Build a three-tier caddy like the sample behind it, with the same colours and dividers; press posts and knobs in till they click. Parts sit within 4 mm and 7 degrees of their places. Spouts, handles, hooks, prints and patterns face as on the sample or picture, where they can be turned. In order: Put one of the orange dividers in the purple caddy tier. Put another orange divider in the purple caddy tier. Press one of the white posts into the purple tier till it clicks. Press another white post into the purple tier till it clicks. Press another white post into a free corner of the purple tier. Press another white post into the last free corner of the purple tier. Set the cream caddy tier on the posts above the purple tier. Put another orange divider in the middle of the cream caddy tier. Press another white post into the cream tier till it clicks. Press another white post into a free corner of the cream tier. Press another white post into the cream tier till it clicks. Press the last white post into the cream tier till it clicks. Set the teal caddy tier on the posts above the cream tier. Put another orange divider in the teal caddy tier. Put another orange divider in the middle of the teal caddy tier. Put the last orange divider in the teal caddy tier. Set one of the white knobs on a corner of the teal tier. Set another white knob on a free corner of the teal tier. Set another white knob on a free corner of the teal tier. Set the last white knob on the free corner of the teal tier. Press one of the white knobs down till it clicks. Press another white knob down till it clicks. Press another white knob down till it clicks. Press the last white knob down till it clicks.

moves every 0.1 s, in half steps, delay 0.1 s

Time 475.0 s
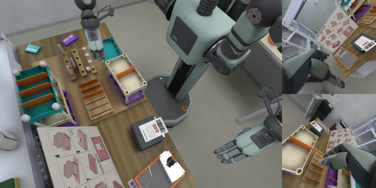C564 R475631359502600501525501403004t512531605i518549606m503546605r490541602e485576449 L575614272500600500584500554080t513510603i518411604m503411605r489410602e580554341

R606496464500484500500e510490469
R607496465500484500500
R603498467501484497500
R597500469501484497500
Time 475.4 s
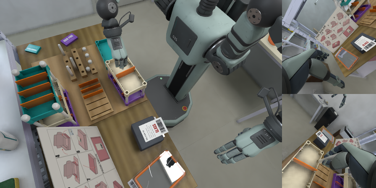C564 R497631351502600502536501407004t512531605i517549606m503546605r490541602e488573442 L575614272500600500584500554080t513510603i518411604m503411605r489410602e580554341

R583506472499486498500
R566518479499488498500
R549538486499492498500
R535554492
